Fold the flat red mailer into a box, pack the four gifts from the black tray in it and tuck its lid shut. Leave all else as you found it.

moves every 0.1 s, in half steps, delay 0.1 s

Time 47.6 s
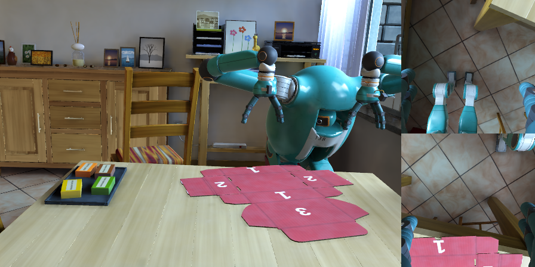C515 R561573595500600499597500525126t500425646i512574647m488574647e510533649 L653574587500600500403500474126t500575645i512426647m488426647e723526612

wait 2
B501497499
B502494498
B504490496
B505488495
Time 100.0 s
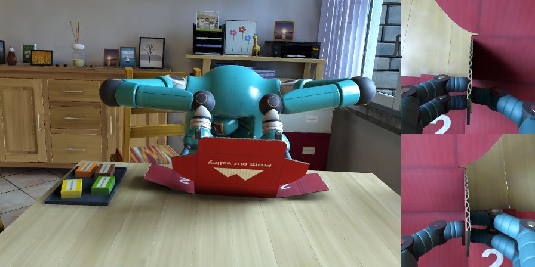C515 R498600499490589455400491505000t500490628i512506629m488505630e433547548 L555600497506588454400509504000t500510628i512494629m488495629e623538539

R498532504517502513500 L502532503514498485500
R498520504511500509500 L502520503510500490500i500509497
L501514502
L500512500
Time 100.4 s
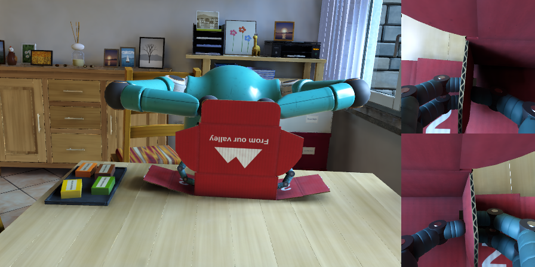C515 R497604500484591463401484505000t500490628i512506629m488505631e436548546 L556604497513591461401515504000t500510628i512494629m488494631e620539538

hold
Lt500493496i500506498m500506495
L500508500t500498499i500503500m500502499
R500512500 L500506500502500499500t500501500i500499500m500499500
Ri500493498m500490493 L501498502501500502500t500502500i500498500m500498500
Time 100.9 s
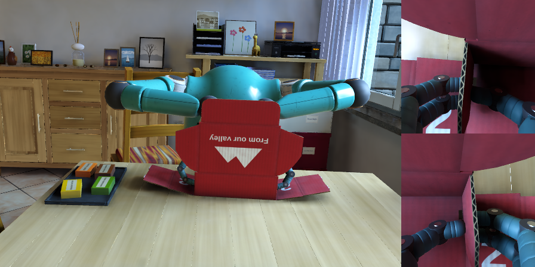C515 R497604500484591463401484505000t500490628i512506629m488505631e436548546 L556604498513591461401515504000t500511628i512494629m488494631e620539538

R499514498 L499484506501502504500t500504500i500497500m500496500
L497460517501502512500t500505500i500496500m500495500e525476514
R497514500 L497438527500506520500t500512501i500488501m500486500e543464526
L496430532494518526500t500509501i500488501m500487500e563474536
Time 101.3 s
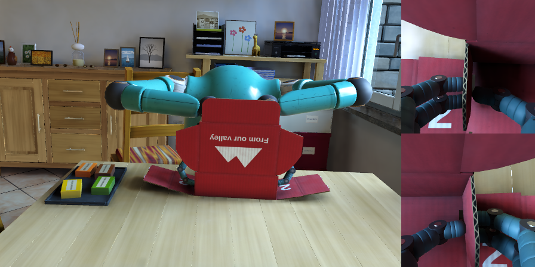C515 R497604500484591463401484505000t500490628i512506629m488505631e436548546 L555600499508592461401511505006t500514628i512491629m488491631e622537539

L496434535489532530500i500490501e578484547
L495444531480548531500
L491456526472560530500
L491466526469564529500
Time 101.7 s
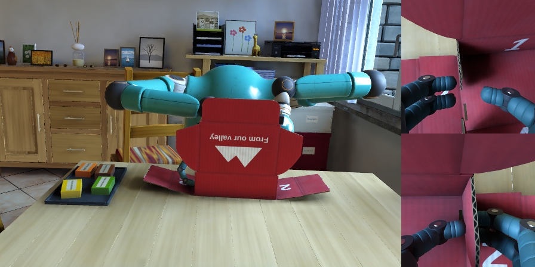C515 R497605500484591463401484505000t500490628i512506629m488505631e436548546 L553586507479587455404491528027t500523629i512479630m488478631e638533550

L491472526469564529500
L494484526469562529500
Rt500510495i500494499 L493496527471562528500
L493502525476552525500
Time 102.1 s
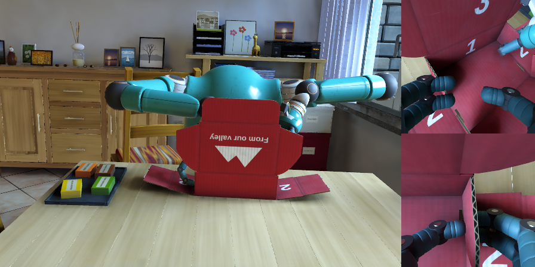C515 R497605500484591463401484505000t500490628i512506629m488505631e436548546 L551580513441568456430486570028t500523629i512478631m488478631e655536565

L493504517480542520500
L493506515480536517500
L493506515482534516500e514542510
L496506515482536516500e513560505
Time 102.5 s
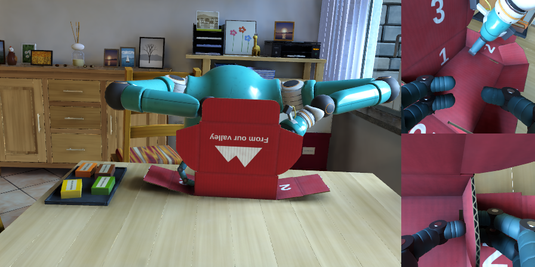C515 R497605500484591463401484504000t500490628i512506629m488505631e436548546 L548580518418549471463492592028t500523629i512478631m488478631e661542572

L494506519483538517500
L491506519481540518500
L490510520475542520500
L490520524470546519500e484612492
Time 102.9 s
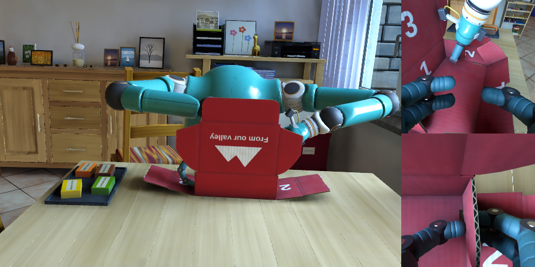C515 R497605500484591463401484504000t500490628i512506630m488505631e436548546 L547580522408537487486500599028t500523629i512478631m488478631e662553572

L492530523467538516500e482610498
L494538516470522509500e485584506
L497528510480510502500e490550507
L498512504
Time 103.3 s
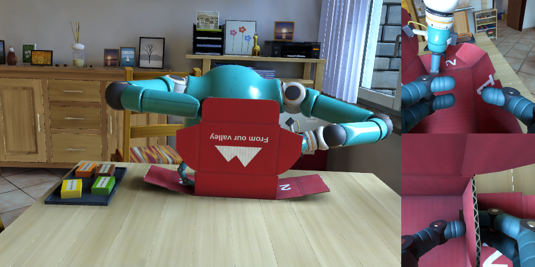C515 R497605500484591463401484504000t500490628i512507630m488505631e436548546 L545586527404526505512524596028t500523629i512478631m488478631e658576573

Rt500509495i500493498m500489492 L499504498
hold
hold
hold
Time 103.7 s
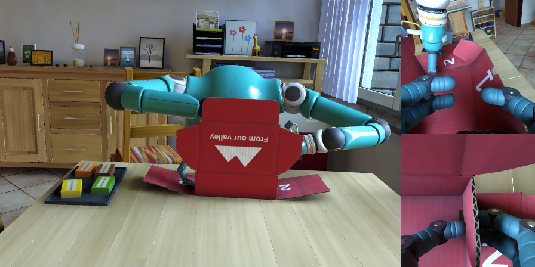C515 R497605500484591463401484504000t500490628i512506630m488505631e436548546 L545587527404526506512526596028t500523629i512478631m488478631e658577573

L499502488
L498502477e487516489
L500502468e481528487
L499502464e477532485
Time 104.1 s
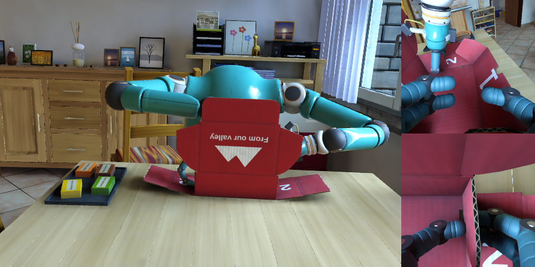C515 R497605500484591463401484504000t500490628i512506630m488505631e436548546 L545587523404526506513526596028t500523629i512478631m488478631e656580571

L498500462e473532483
L498500462e471530484
L498502462e470530482
L498506462e468530483
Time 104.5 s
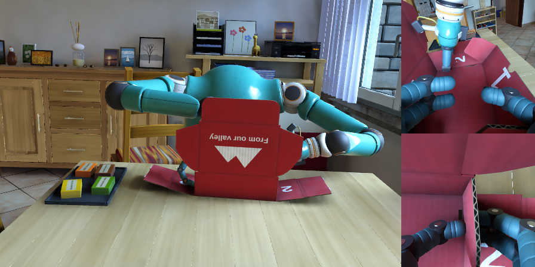C515 R497605500484591463401484505000t500490628i512507630m488505631e436548546 L545587516404526506513526596028t500523629i512478631m488478631e650586567

R498510501 L498510470504500499500t500500501e472526485
L497514475507498500500e479518491
L499518481513496501500e487512495
L500518486517494500500
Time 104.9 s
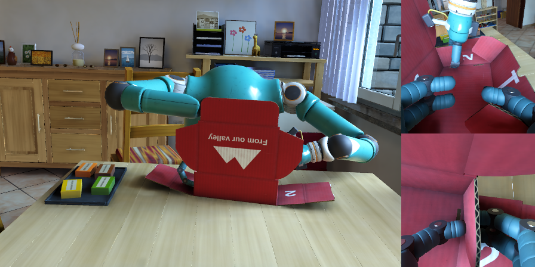C515 R497605500484591463401484505000t500490628i512507630m488505631e436548546 L545589511404526506512521597029t500524630i512478631m488478631e646590565

L499518488516496498500
L499516488513496501500t500500499
hold
L499510496503498500500t500499499
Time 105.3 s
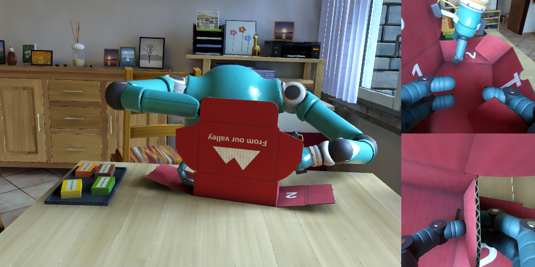C515 R497605500484591463401484505000t500490628i512507630m488505631e436548546 L545591508404526506509510599030t500525630i512478631m488478631e645590564

L499510498500500500500t500498499
hold
Lt500497499
R500510500 L500508497
R503510493 L502506496495502503500t500497499
